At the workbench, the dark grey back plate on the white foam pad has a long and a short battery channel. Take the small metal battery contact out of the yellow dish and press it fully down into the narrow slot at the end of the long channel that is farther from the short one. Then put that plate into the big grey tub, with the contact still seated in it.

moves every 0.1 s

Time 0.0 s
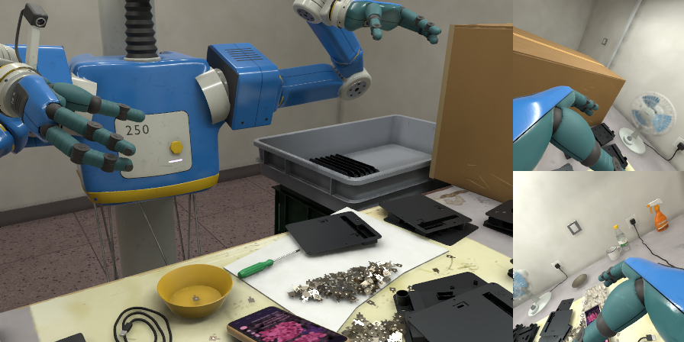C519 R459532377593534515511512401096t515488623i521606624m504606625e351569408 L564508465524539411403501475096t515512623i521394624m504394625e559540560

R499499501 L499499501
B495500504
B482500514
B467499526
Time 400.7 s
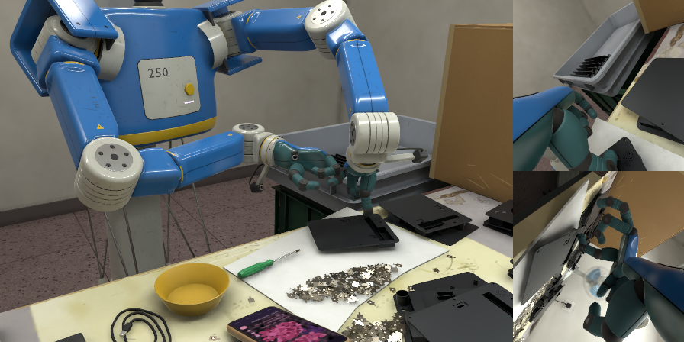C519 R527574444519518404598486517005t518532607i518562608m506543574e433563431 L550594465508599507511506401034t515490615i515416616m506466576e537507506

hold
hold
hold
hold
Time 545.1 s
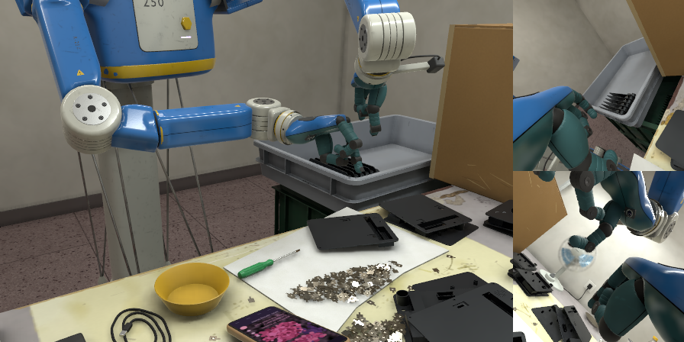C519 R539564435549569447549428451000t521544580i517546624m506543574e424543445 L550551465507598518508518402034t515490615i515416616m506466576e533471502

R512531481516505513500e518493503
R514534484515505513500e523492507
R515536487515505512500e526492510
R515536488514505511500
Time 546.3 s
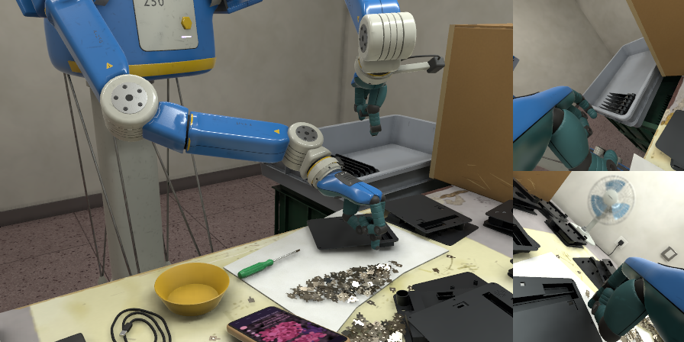C519 R547594427524592469557461427000t521544580i517546624m506543574e439540452 L550551465507598518508518402034t515490615i515416616m506466576e533471502

hold
hold
hold
hold
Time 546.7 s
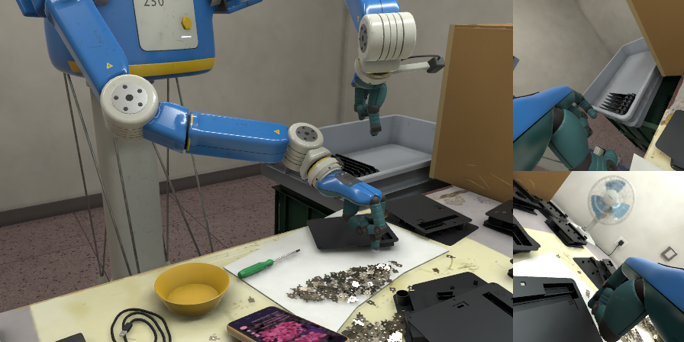C519 R547594427524592469557461427000t521544580i517546624m506543574e439540453 L550551465507598518508518402034t515490615i515416616m506466576e533471502

hold
hold
hold
hold
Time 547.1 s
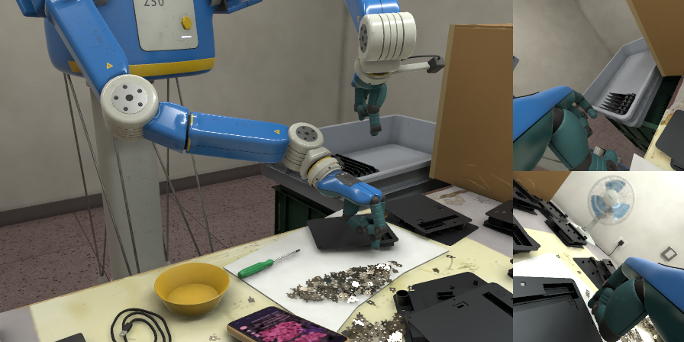C519 R547594427524592469557461428000t521544580i517546624m506543574e439540453 L550551465507598518508518402034t515490615i515416616m506466576e533471502

hold
hold
hold
hold
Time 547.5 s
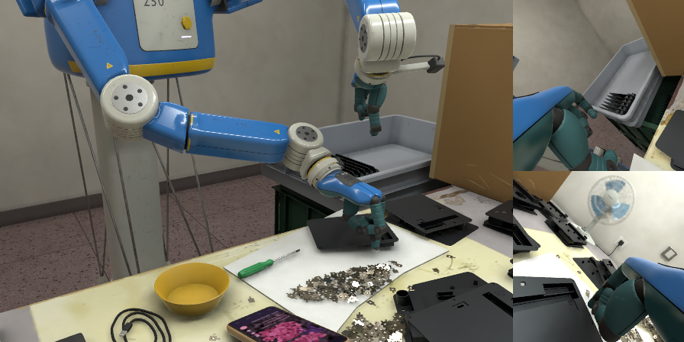C519 R547594427524592469557461428000t521544580i517546624m506543574e439540453 L550551465507598518508518402034t515490615i515416616m506466576e533471502

R498500502
R497501504
R495501507
R494499510
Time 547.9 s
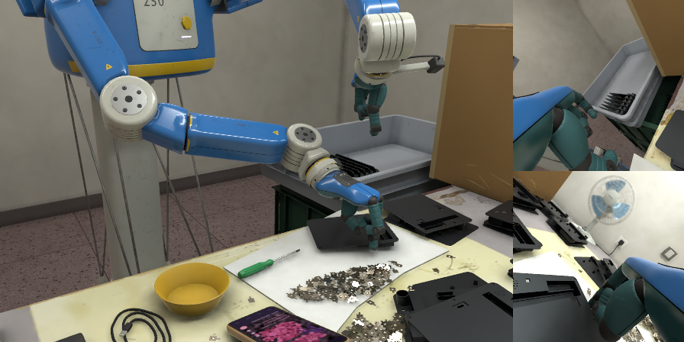C519 R546595428524592469557461428000t521544580i517546624m506543574e438540453 L550551465507598518508518402034t515490615i515416616m506466576e533471502

R493499511
R493498511
R492499510
R493498511e496502500
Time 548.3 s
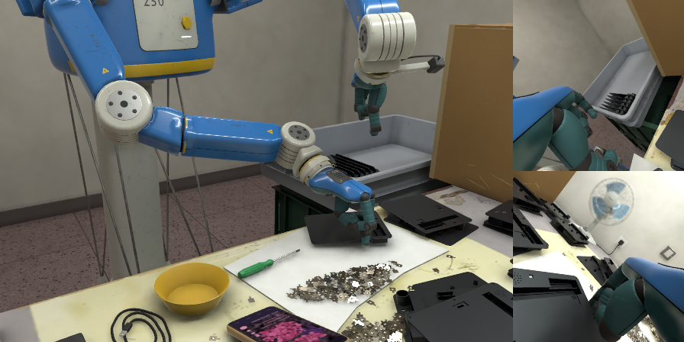C519 R544595432524592470557461428000t521544580i517546624m506543574e436542454 L550551465507598518508518402034t515490615i515416616m506466576e533471502

R493499511e497502500
R493499510
R493499510
R494498509
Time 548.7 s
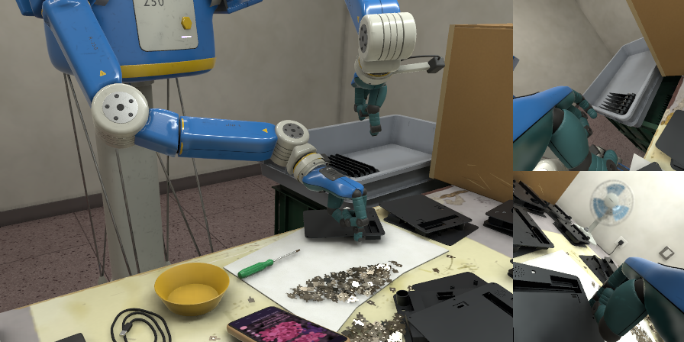C519 R541595437524592469557461428000t521544580i517546624m506543574e434544454 L550551465507598518508518402034t515490615i515416616m506466576e533471502

R496498506
hold
hold
hold
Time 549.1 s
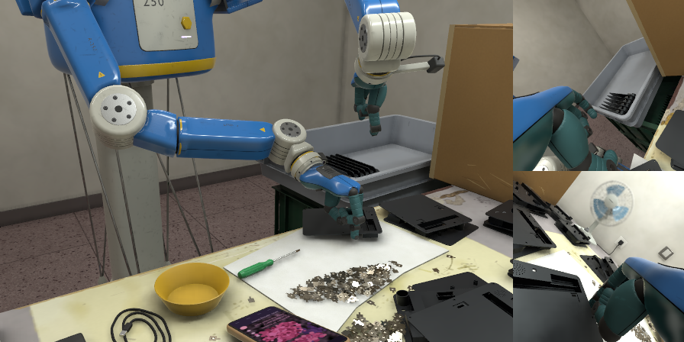C519 R540595438524592469557461428000t521544580i517546624m506543574e433544455 L550551465507598518508518402034t515490615i515416616m506466576e533471502

hold
hold
hold
hold
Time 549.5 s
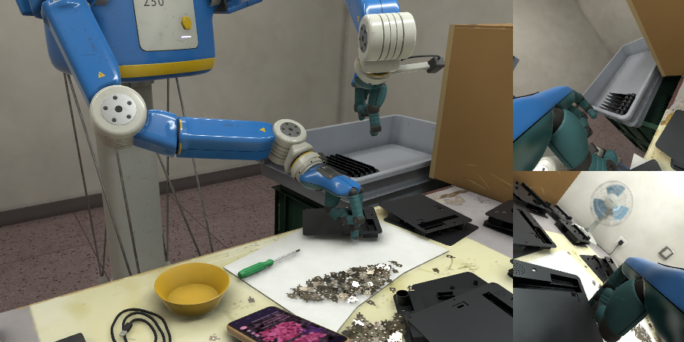C519 R540595438524592469557461428000t521544580i517546624m506543574e433544455 L550551465507598518508518402034t515490615i515416616m506466576e533471502

hold
hold
hold
hold
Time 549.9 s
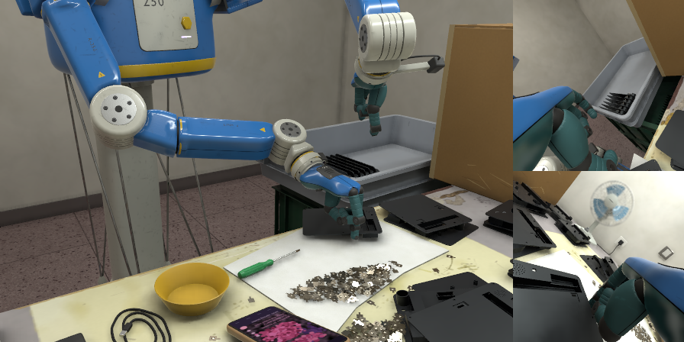C519 R540595438524592469557461428000t521544580i517546624m506543574e433544455 L550551465507598518508518402034t515490615i515416616m506466576e533471502

hold
hold
hold
hold
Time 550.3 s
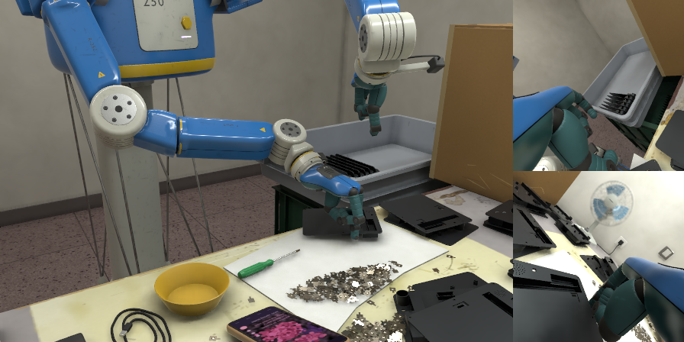C519 R540595438524592469557461428000t521544580i517546624m506543574e433544455 L550551465507598518508518402034t515490615i515416616m506466576e533471502

hold
hold
hold
hold
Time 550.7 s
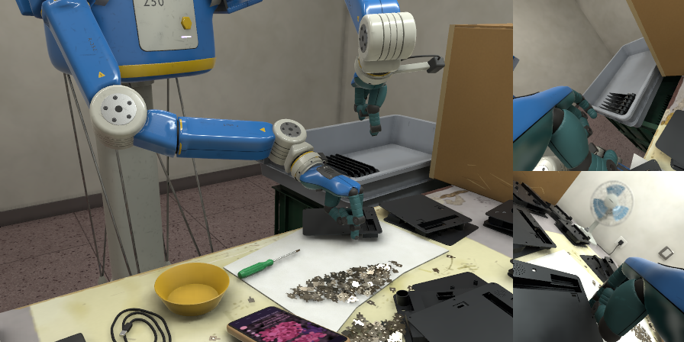C519 R540595438524592469557461428000t521544580i517546624m506543574e433544455 L550551465507598518508518402034t515490615i515416616m506466576e533471502

hold
hold
hold
hold
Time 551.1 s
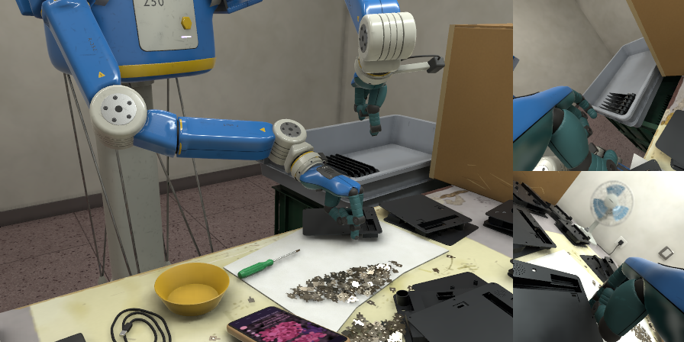C519 R540595438524592469557461428000t521544580i517546624m506543574e433544455 L550551465507598518508518402034t515490615i515416616m506466576e533471502

hold
hold
hold
hold
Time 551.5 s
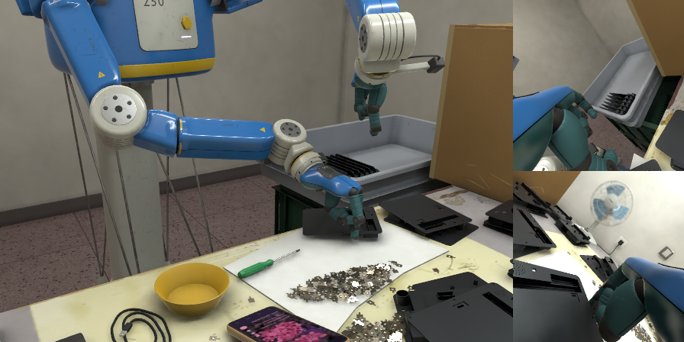C519 R540595438524592469557461428000t521544580i517546624m506543574e433544455 L550551465507598518508518402034t515490615i515416616m506466576e533471502

hold
hold
hold
hold
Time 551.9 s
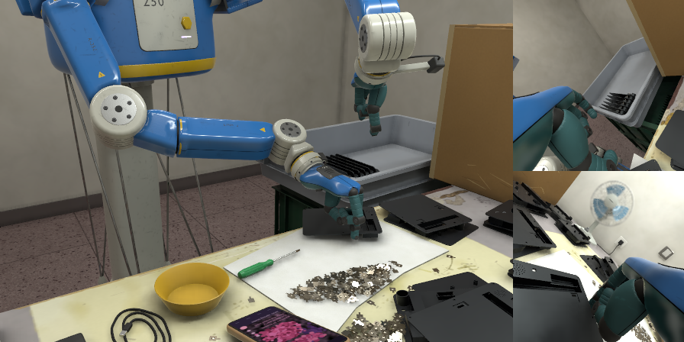C519 R540595438524592469557461428000t521544580i517546624m506543574e433544455 L550551465507598518508518402034t515490615i515416616m506466576e533471502

hold
hold
hold
hold
